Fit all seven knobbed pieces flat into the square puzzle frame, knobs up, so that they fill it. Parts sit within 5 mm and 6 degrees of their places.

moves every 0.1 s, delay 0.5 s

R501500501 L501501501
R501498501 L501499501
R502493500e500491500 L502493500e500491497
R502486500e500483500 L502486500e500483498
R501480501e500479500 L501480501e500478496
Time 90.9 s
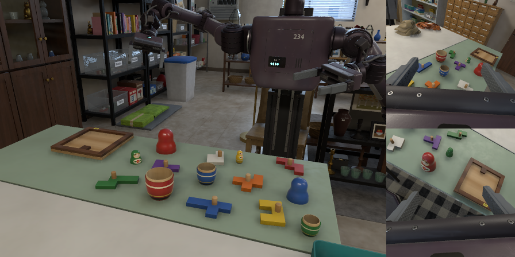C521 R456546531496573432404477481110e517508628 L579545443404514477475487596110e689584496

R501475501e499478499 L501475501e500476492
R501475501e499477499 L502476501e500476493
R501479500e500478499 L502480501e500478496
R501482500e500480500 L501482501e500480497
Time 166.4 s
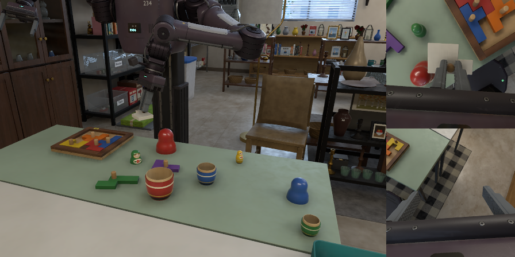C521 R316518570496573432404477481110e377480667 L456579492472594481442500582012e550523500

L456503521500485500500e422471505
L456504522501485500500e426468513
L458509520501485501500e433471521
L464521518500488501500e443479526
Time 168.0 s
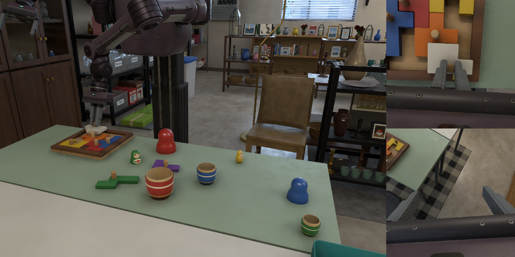C521 R316518570496573432404478481110e377481667 L406601513487594468407500538012e465500495

hold
hold
hold
L502503500
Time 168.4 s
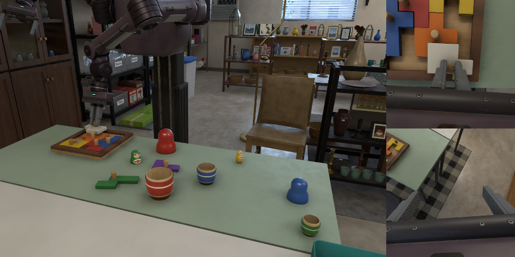C521 R316518570496573432404478481110e377481667 L406601513487594468408500538012e465500495

L502505500
L501505501
L501504501
L501504501
L501504501
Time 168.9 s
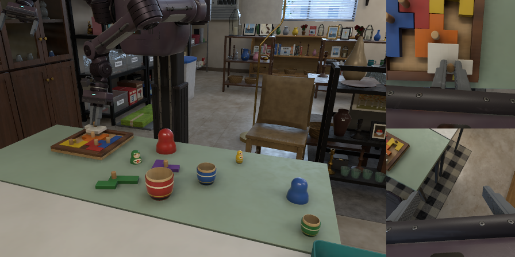C521 R316518570496573432404478481110e377481667 L406601513487594468408500538012e465500495

hold
L501501500
hold
hold
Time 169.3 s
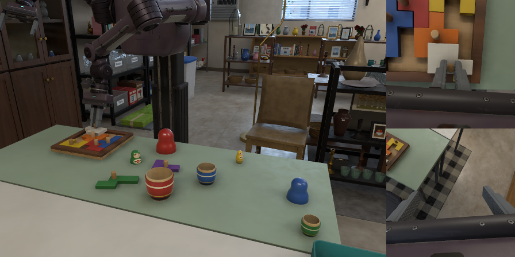C521 R316518570496573432404478481110e377481667 L407603513487594468408500538012e465500495

L501503501
L501505501500499500500
L501505501
L502504501500499500500
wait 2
